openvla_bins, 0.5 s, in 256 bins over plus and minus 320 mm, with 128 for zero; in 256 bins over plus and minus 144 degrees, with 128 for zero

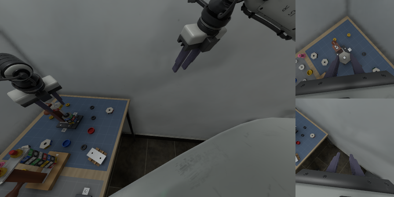R 138 -134 421, -16 37 92, 91 -32 28, 39. L -459 36 492, -30 47 83, 58 -60 55, 43. Base. Head -25 48. Camera 1359, 0 -67 -74

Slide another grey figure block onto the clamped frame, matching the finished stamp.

128 128 128 128 128 128 77 128 145 146 128 128 128 66 128 128 128 128 128
